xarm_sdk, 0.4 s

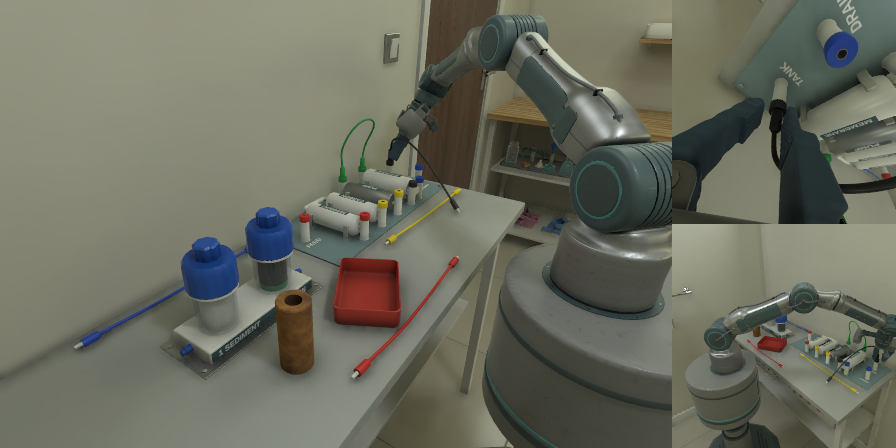R 766 -174 92, 22 37 -90, -78 62 7, 26. Base. Camera -206 664 508, 75 -48 -46, -54 -84 0
arm.set_servo_cartesian([766.3, -173.8, 91.8, 175.8, 25.4, -130.4])
arm.set_gripper_position(244)
base.move(0.0, 0.0, 0.0)

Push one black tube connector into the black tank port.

arm.set_servo_cartesian([762.3, -178.4, 93.1, 175.5, 25.5, -130.6])
arm.set_gripper_position(240)
